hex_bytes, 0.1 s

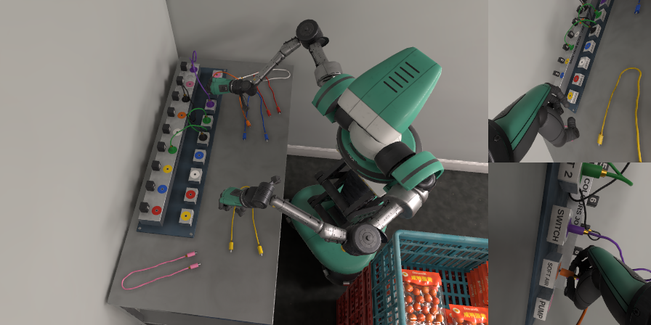R -173 1350 1245, -38 44 81, -92 -9 -38, 0, tips 14 36 105, 18 59 108, 7 45 63, -10 43 56, -22 42 51. L -68 1235 558, -18 96 -20, 75 0 -66, 11, tips 18 -28 106, 18 -65 108, 6 -44 74, -10 -40 66, -22 -39 60. Base. Camera 1412, -2 86 52, 100 2 0

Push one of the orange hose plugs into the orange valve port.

8257F581B7DE804831FFF800800800800800800800800800800800800800800800800800800800800800E12800800800800800800800800800800800800800800800800800800
